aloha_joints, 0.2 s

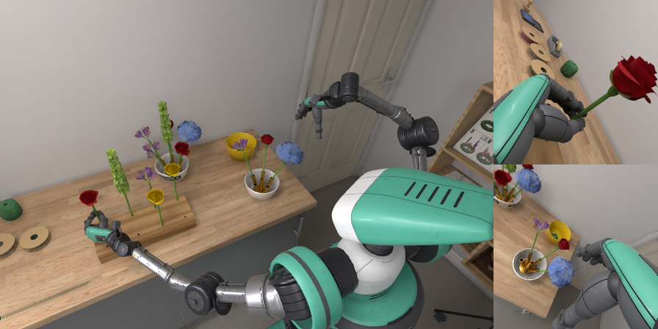R joints 123 37 -74 98 -93 103 -120, 437 -98 487, 0 0 -100, 100 0 0, 96, tips 15 -12 123, 21 106 124, 4 106 125, -13 107 122, -28 104 102. L joints 40 35 2 39 -21 -1 133, 676 631 139, 98 -14 -12, -14 -99 1, 0, tips 15 -40 124, 24 -52 126, 6 -53 125, -10 -40 62, -22 -40 56. Torso joints 361. Base. Camera -185 508 1091, 62 -37 -69, -47 -88 5
[0.693, 0.620, 0.041, 0.687, -0.365, -0.017, 2.321, 0.00, 0.015, -0.040, 0.124, 0.024, -0.052, 0.126, 0.006, -0.053, 0.125, -0.010, -0.040, 0.062, -0.022, -0.040, 0.056, 2.150, 0.650, -1.296, 1.708, -1.616, 1.796, -2.099, 1.00, 0.015, -0.012, 0.123, 0.021, 0.106, 0.124, 0.004, 0.106, 0.125, -0.013, 0.107, 0.122, -0.028, 0.104, 0.102, 0.361, 0.000, 0.000, 0.000]

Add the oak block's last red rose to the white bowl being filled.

[0.694, 0.619, 0.041, 0.686, -0.365, -0.017, 2.321, 0.00, 0.015, -0.039, 0.124, 0.024, -0.052, 0.125, 0.006, -0.054, 0.125, -0.010, -0.040, 0.063, -0.022, -0.040, 0.057, 2.150, 0.650, -1.296, 1.708, -1.616, 1.796, -2.099, 1.00, 0.015, -0.012, 0.123, 0.021, 0.106, 0.124, 0.004, 0.106, 0.125, -0.013, 0.107, 0.122, -0.028, 0.104, 0.102, 0.361, 0.000, 0.000, 0.000]
